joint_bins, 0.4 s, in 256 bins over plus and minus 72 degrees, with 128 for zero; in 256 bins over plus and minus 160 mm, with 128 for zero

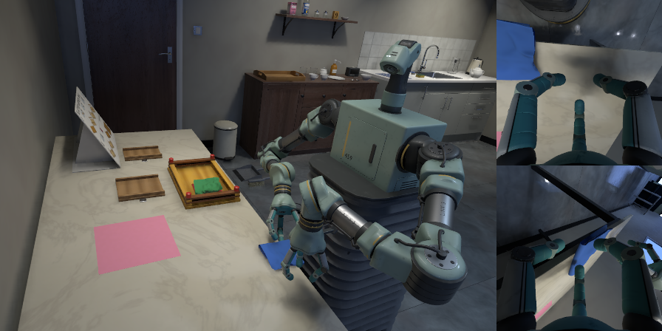R joints 21 45 -59 139 50 -61 25, 325 -25 13, 31 73 -60, 23 56 80, 52, tips 0 -34 147, 29 17 147, -29 17 147. L joints 72 43 -78 124 119 -120 64, 399 179 70, 0 1 -100, -55 83 0, 50, tips 0 33 146, 28 -16 147, -29 -16 146. Torso joints 340. Base. Camera 867 716 693, -42 -80 -43, -90 42 9

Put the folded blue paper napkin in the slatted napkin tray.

129 124 127 127 128 125 130 93 128 128 128 128 128 128 128 128 128 128 128 128 128 128 128 128 90 128 128 128 128 128 128 128 128 128 128 128 128 128
